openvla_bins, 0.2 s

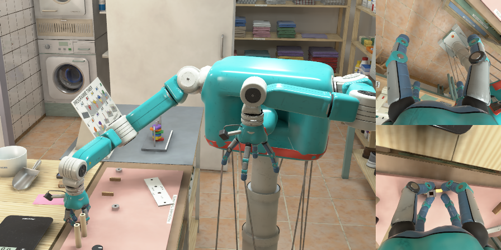R -370 325 1609, -3 88 48, 63 -36 69, 22, tips 0 -19 123, 16 0 121, 0 16 122, -20 0 123. L 172 112 1320, 0 93 36, -94 -12 31, 126, tips 0 73 123, 73 0 123, 0 -73 123, -73 0 123. Base. Camera 902, 0 -93 -35

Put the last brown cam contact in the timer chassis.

128 126 127 128 128 128 8 128 129 128 128 128 128 128 128 128 128 128 128 128 128 128 128 128 128 255 128 128 128 128 128 128 128 128 128 128 128 128 128 128 128
